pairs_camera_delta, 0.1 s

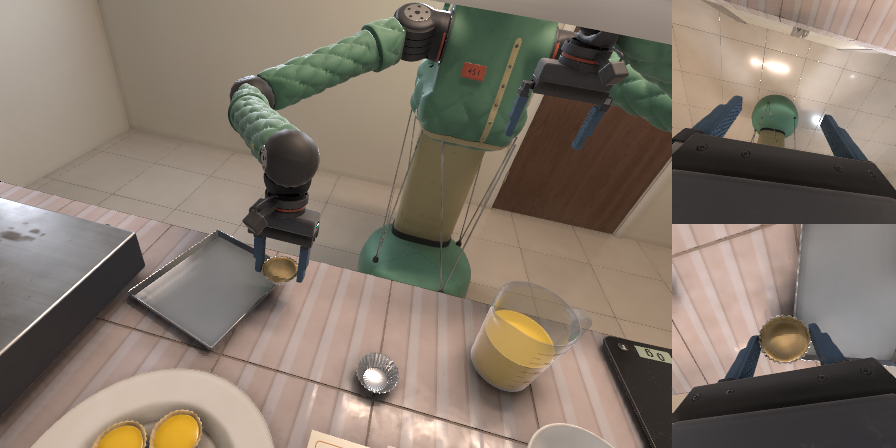R -100 81 648, -15 87 47, -97 -23 12, 67. L 380 -162 658, -11 78 62, -97 -23 12, 110. Camera 540, 11 -78 -62

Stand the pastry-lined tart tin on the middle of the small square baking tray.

R: position x=-49 y=-7 z=-1 rotation rx=-0.4 ry=-0.2 rz=+0.2 grip=-2 | L: position x=+0 y=+0 z=+0 rotation rx=+0.0 ry=+0.0 rz=+0.1
